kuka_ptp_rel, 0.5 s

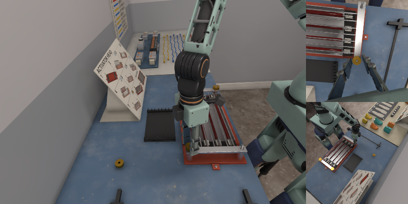R joints 39 40 51 131 -57 36 -145, 381 30 84, -2 0 -100, -34 94 1, 40. Torso joints 402. Base. Camera 451 459 564, 8 -82 -57, -100 -4 -8

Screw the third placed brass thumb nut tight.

GRIP(20.1)
